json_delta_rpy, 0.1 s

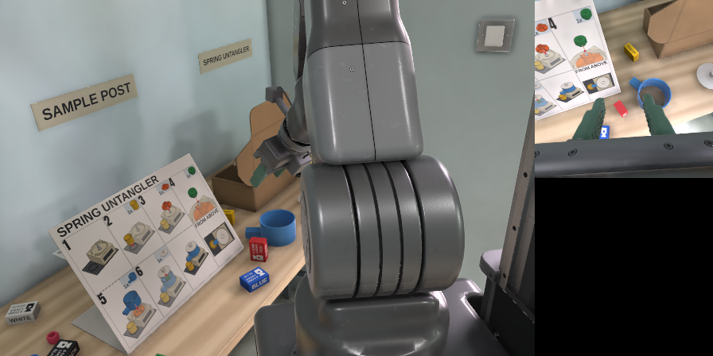R 107 -453 953, 38 -53 -76, -81 -59 1, 48. Base. Camera 176 310 1321, -8 -89 -44, -99 12 -7

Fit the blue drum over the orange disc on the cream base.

{"arm": {"position": {"x": -7.2, "y": -11.8, "z": -17.4}, "rotation": {"roll": -0.4, "pitch": -0.1, "yaw": -3.7}, "grip": 0.80}}
